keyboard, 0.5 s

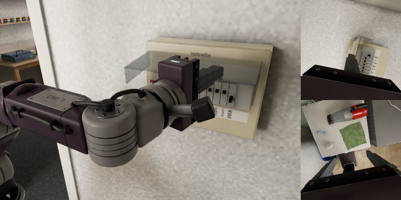R -226 427 -70, 0 100 0, -46 0 -89, 110. L 126 140 440, 68 -6 73, 4 100 4, 0. Camera 1705, -1 41 91, 100 1 0

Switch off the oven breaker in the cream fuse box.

L> d10 f95 w20
